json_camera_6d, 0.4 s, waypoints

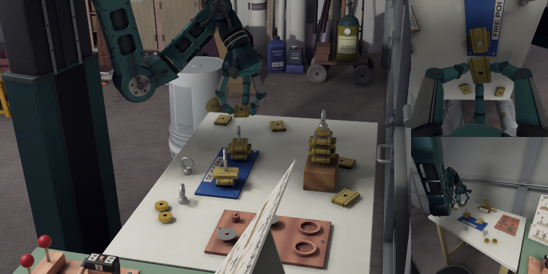R 94 -76 1406, 5 90 42, -71 -27 65, 47, tips 0 -31 152, 28 16 152, -28 16 152. Base. Camera 647, -5 -91 -42
{"arm": {"position": [0.094, -0.076, 1.406], "rotation": [-0.705, 0.330, -0.627, -0.707, -0.269, 0.654], "gripper": 0.047, "thumb": [0.000, -0.031, 0.152], "index": [0.028, 0.016, 0.152], "middle": [-0.028, 0.016, 0.152]}, "base": [0.000, 0.000, 0.000]}

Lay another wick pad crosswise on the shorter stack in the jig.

{"arm": {"position": [0.051, -0.008, 1.267], "rotation": [-0.736, 0.311, -0.601, -0.675, -0.275, 0.684], "gripper": 0.044, "thumb": [0.000, -0.031, 0.153], "index": [0.026, 0.015, 0.152], "middle": [-0.027, 0.015, 0.152]}, "base": [0.000, 0.000, 0.000]}
